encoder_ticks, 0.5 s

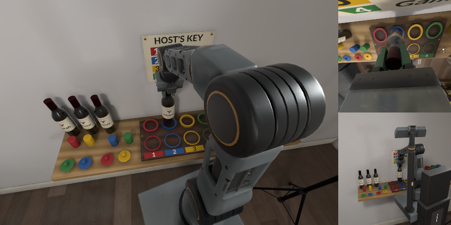R joints 3 -1 117 -1 50 4, 457 -27 246, 25 -3 -97, -12 -99 0, 28. Torso joints 464. Base. Camera 12 139 686, 59 -23 -77, -36 -93 0
2086,2038,3375,2032,2613,2098,28,464,0,0,2048

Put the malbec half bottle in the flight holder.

2095,2038,3387,2034,2598,2090,0,464,0,0,2048
